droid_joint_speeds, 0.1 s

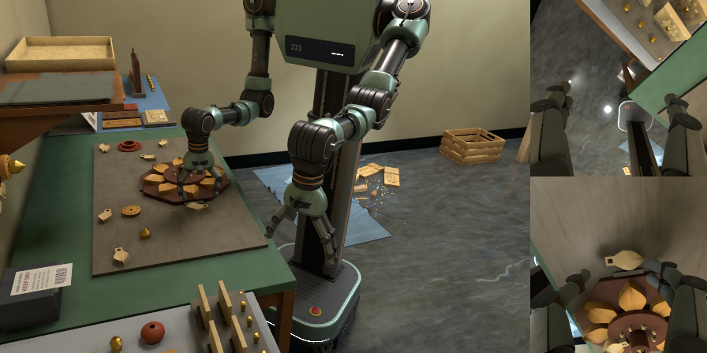R joints 7 -7 93 -7 -101 45, 453 -201 69, -1 -1 -100, 70 -72 -1, 79, tips 0 -49 145, 12 48 147, -12 48 147. L joints 51 0 48 0 -98 90, 657 238 190, 0 0 -100, 0 -100 0, 126, tips 0 75 145, 12 -74 147, -12 -74 147. Torso joints 802. Base. Camera 1312 516 720, -77 -44 -47, -52 85 5

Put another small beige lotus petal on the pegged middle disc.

[0.07, -0.02, -0.26, -0.04, 0.13, -0.04, 0.37, 0.000, 0.000, 0.000, 0.000, 0.000, 0.000, 0.000, 0.000, 0.000, 0.02, 0.00, -0.04, 0.00, 0.02, 0.00, 0.00, 0.000, 0.000, 0.000, 0.000, 0.000, 0.000, 0.000, 0.000, 0.000, 0.000, 0.000, 0.000, 0.00]
